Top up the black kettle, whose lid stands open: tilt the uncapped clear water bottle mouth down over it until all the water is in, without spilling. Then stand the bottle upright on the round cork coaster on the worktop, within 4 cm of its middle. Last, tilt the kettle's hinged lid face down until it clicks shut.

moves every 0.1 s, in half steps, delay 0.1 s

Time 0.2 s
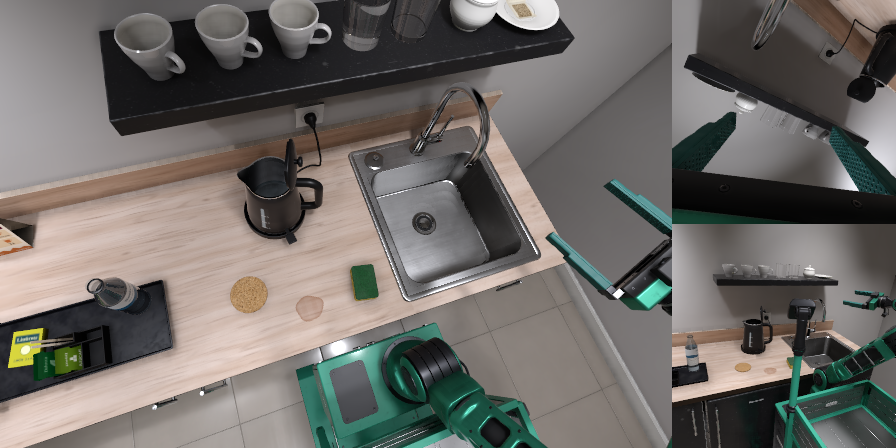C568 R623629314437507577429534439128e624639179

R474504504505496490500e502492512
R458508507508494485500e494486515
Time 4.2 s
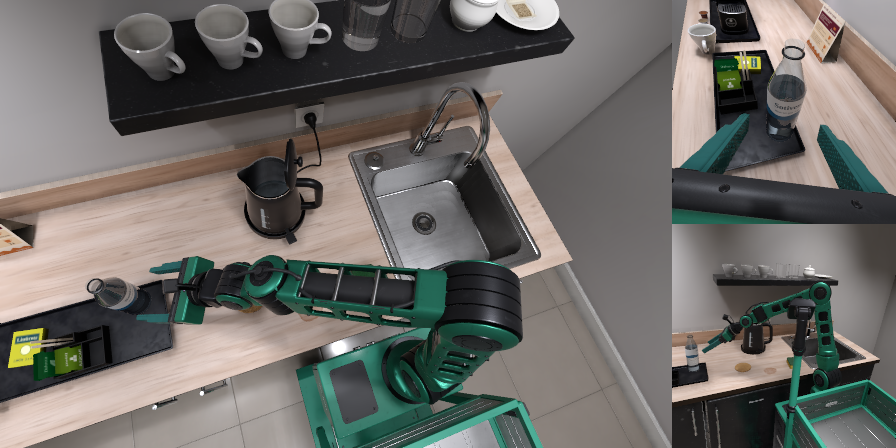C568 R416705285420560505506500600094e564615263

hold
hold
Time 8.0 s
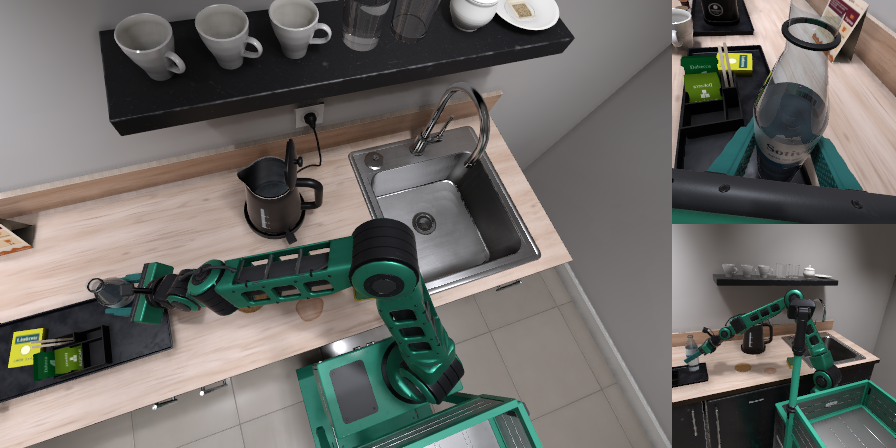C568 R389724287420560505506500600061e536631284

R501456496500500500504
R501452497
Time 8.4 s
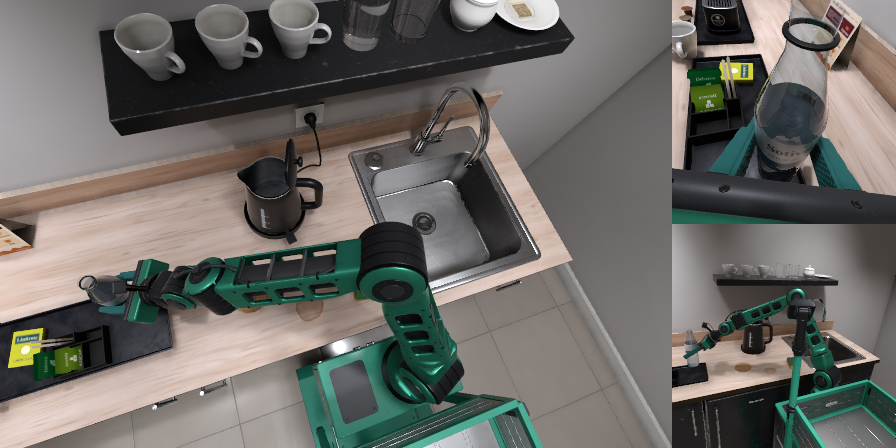C568 R389716287420560505506500600060e538629282

R501476497500500500504
R501486497
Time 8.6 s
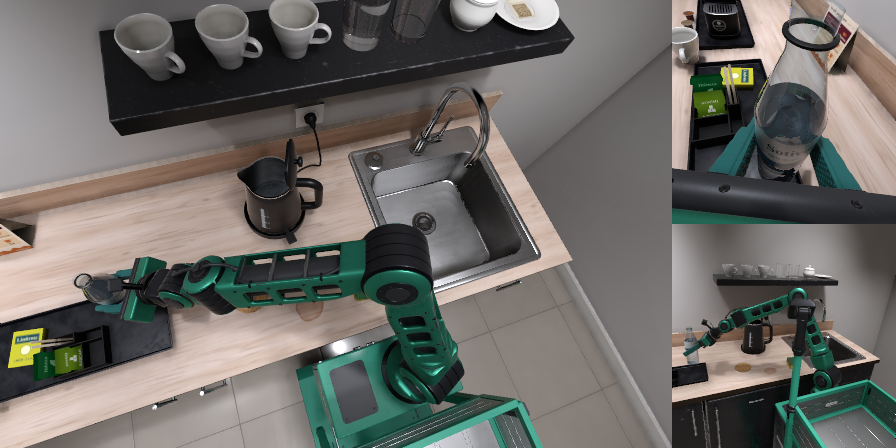C568 R389714287420560505506500600060e540628281

R501490497
hold
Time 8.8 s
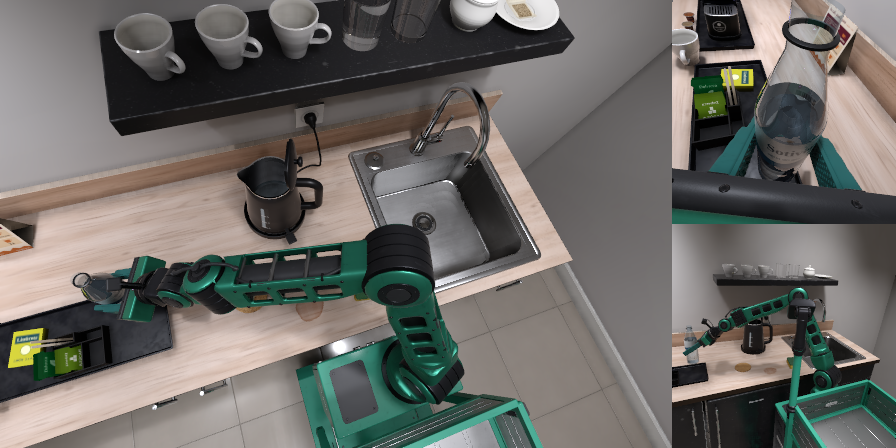C568 R389712287420560505506500600060e540627280

hold
R503494501501502502500
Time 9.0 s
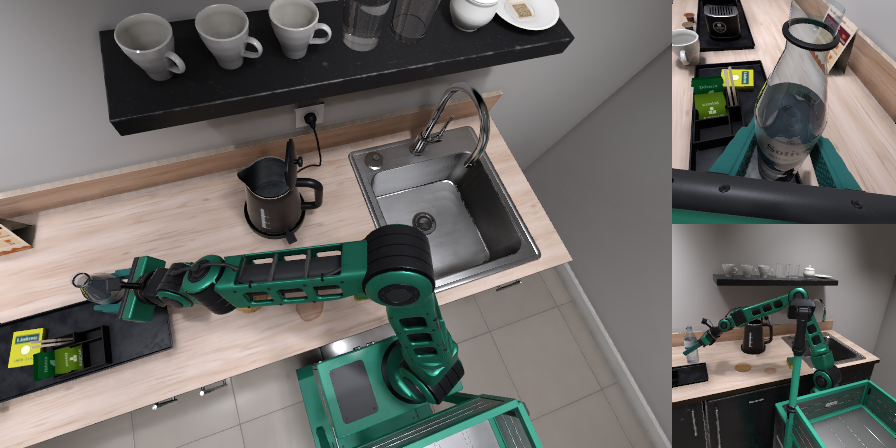C568 R389712287420560505506500600060e540627280

R506490506501506504500
R511482515499514504500
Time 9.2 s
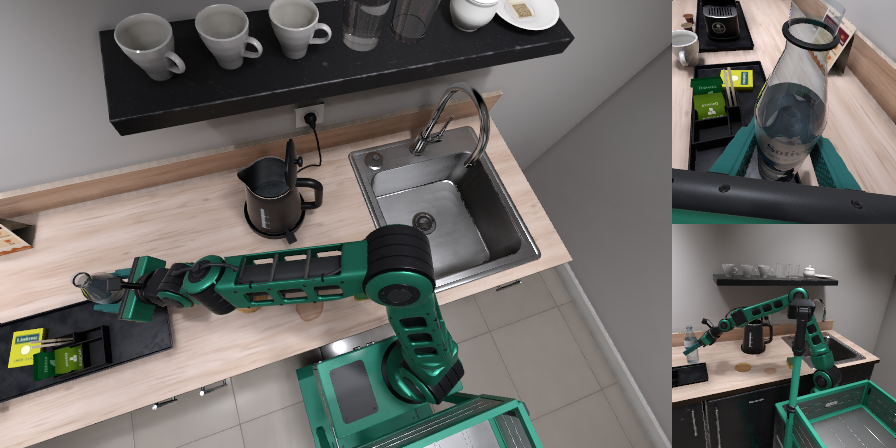C568 R389712287420559506507500600060e540627280

R516476524498520507500
R522470535497526511500
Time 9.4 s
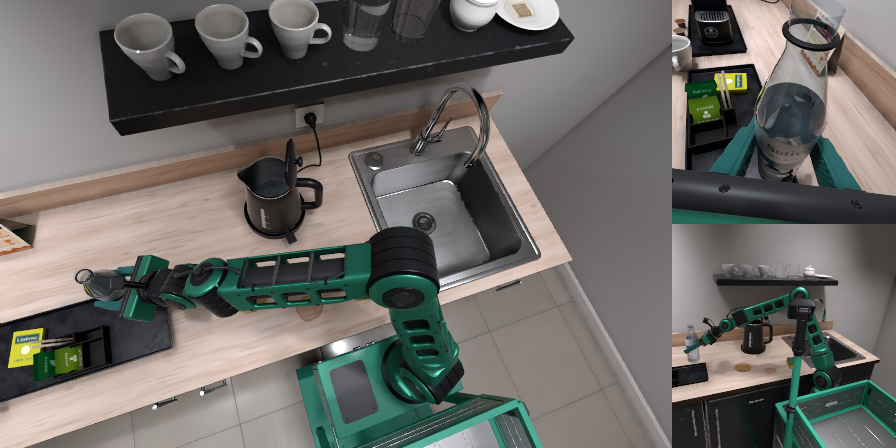C568 R390710289419558510512501599060e541626279

R530464545496534514500
R536458553493540517500
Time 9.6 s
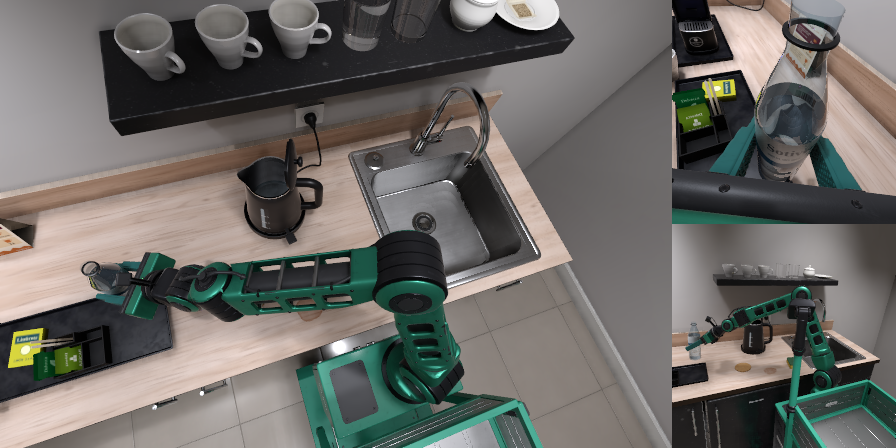C568 R392708292418555515519502598060e543625277

R540454563490544522500
R543456568489546523500
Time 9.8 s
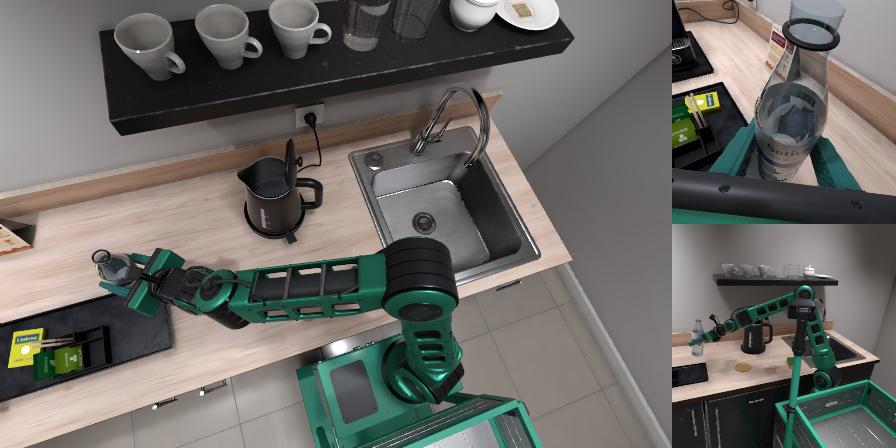C568 R396703300418550528536507593060e546623274

R545458567487546523500
R547460567485546524500
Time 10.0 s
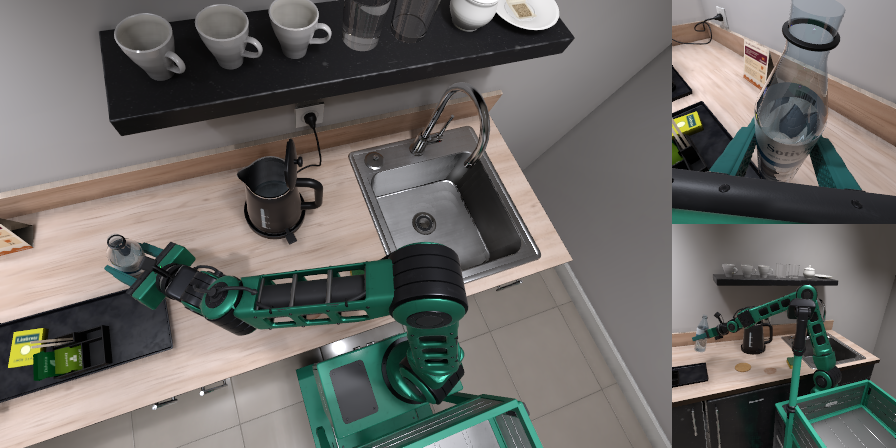C568 R401699307419544539550515585060e548621271

R547464567483544525500
R547468567482542527500
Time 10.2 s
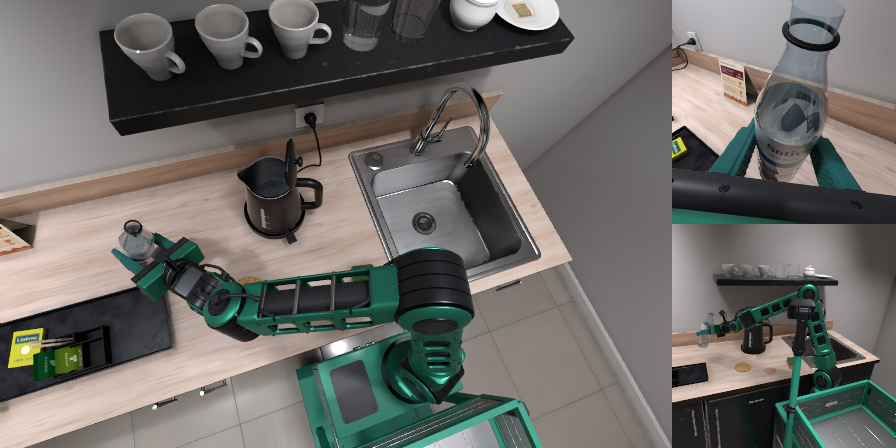C568 R406695314423540549561525576060e550620269

R550470568480542528500
R549474566478540528500e495508525
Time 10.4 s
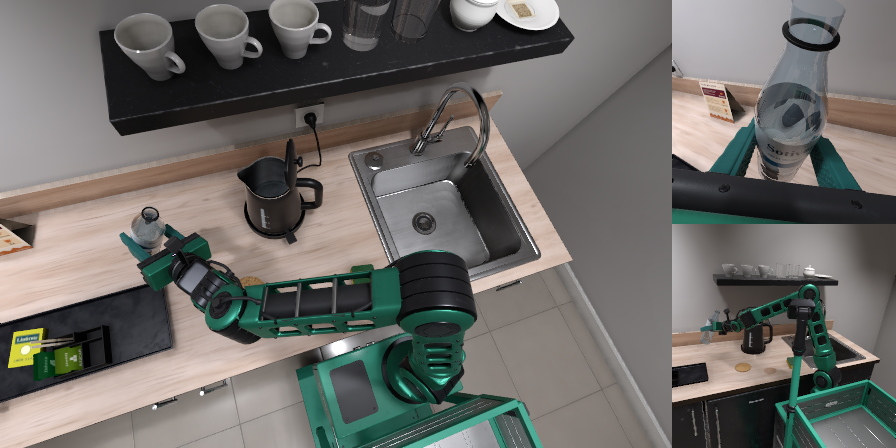C568 R410692321427536558568536564060e550620268

R548476564476536529500
R548482564474534530500
